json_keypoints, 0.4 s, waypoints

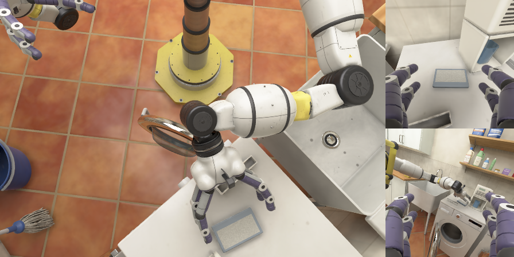R 522 -275 1170, 23 97 -7, 93 -19 32, 202, tips 29 -117 235, 29 116 235, -29 116 235, -29 -116 235. L 915 334 953, 65 52 -55, 63 -78 0, 185, tips 29 105 235, 29 -105 234, -29 -105 234, -29 105 234. Camera 898 186 1817, -24 -5 -97, -24 97 1
{"right": {"points": [494.2, -391.6, 1178.3, 418.6, -253.5, 1134.6, 624.4, -296.7, 1204.9], "thumb": [29.5, -116.6, 234.7], "index": [29.5, 116.4, 234.7], "middle": [-29.5, 116.4, 234.7], "ring": [-29.5, -116.4, 234.7]}, "left": {"points": [836.6, 271.2, 1018.9, 979.1, 254.4, 953.4, 850.7, 413.8, 952.9], "thumb": [29.5, 105.4, 234.5], "index": [29.5, -105.0, 234.3], "middle": [-29.5, -105.0, 234.3], "ring": [-29.5, 104.9, 234.3]}}

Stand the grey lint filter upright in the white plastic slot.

{"right": {"points": [493.7, -391.5, 1178.5, 418.4, -253.2, 1134.9, 624.0, -296.8, 1205.2]}, "left": {"points": [838.8, 272.2, 1016.7, 979.9, 253.8, 949.5, 853.6, 413.8, 949.5], "index": [29.5, -104.4, 234.2], "middle": [-29.5, -104.5, 234.2], "ring": [-29.5, 104.4, 234.3]}}
